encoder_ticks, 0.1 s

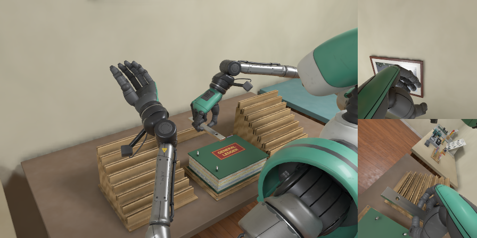R joints 95 45 -81 102 105 -63 -23, 475 -44 214, -1 0 -100, 20 98 0, 9, tips 17 30 107, 18 63 108, 6 44 65, -10 43 57, -22 41 53. L joints 34 55 -19 129 -16 -31 -66, 558 232 470, 65 23 73, -62 71 32, 34, tips 15 -22 125, 21 -71 125, 4 -72 126, -13 -72 121, -28 -74 110. Torso joints 256. Base. Camera -56 666 738, 59 -65 -48, -73 -68 2
3125,2560,1122,3214,3238,1329,1782,9,17,30,107,18,63,108,6,44,65,-10,43,57,-22,41,53,2429,2678,1828,3521,1864,1699,1302,34,15,-22,125,21,-71,125,4,-72,126,-13,-72,121,-28,-74,110,256,0,0,2048

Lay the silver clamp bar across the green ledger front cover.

3090,2565,1108,3224,3210,1360,1775,0,17,33,105,18,58,106,6,45,65,-11,42,58,-21,40,53,2430,2678,1827,3521,1864,1698,1302,34,15,-22,125,21,-71,125,4,-73,126,-13,-72,121,-28,-74,110,256,0,0,2048
